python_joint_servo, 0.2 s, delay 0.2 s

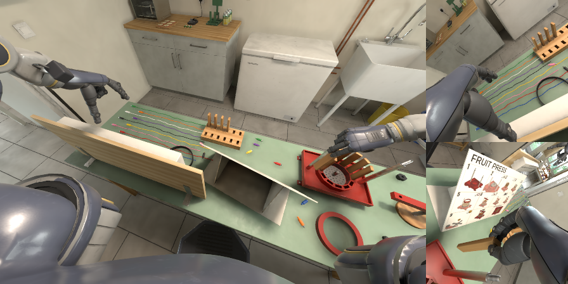R joints 75 77 -74 70 116 -101 -109, 439 -386 1032, 23 13 -96, -26 96 6, 7, tips 15 36 124, 23 58 125, 7 57 126, -10 42 56, -22 42 51. L joints 88 84 -52 107 91 -92 6, 402 380 1172, 0 0 -100, -98 18 0, 96, tips 15 12 123, 23 -106 124, 6 -106 125, -10 -40 66, -21 -39 60. Torso joints 619. Base. Camera 105 11 1470, 58 9 -81, 15 -99 0
right.servo_j([1.306, 1.352, -1.289, 1.226, 2.030, -1.765, -1.902])
right.gripper.move(0.007)
right.move_thumb(0.015, 0.036, 0.124)
right.move_index(0.023, 0.058, 0.125)
right.move_middle(0.007, 0.057, 0.126)
right.move_ring(-0.010, 0.042, 0.056)
right.move_little(-0.022, 0.042, 0.051)
left.servo_j([1.545, 1.468, -0.903, 1.861, 1.588, -1.598, 0.110])
left.gripper.move(0.096)
left.move_thumb(0.015, 0.012, 0.123)
left.move_index(0.023, -0.106, 0.124)
left.move_middle(0.006, -0.106, 0.125)
left.move_ring(-0.010, -0.040, 0.066)
left.move_little(-0.021, -0.039, 0.060)
torso.move(0.619)
base.move(0.000, 0.000, 0.000)

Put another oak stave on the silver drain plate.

right.servo_j([1.192, 1.365, -1.332, 0.780, 1.952, -1.895, -2.303])
right.gripper.move(0.000)
right.move_thumb(0.017, 0.054, 0.118)
right.move_index(0.022, 0.049, 0.122)
right.move_middle(0.006, 0.048, 0.122)
right.move_ring(-0.011, 0.043, 0.056)
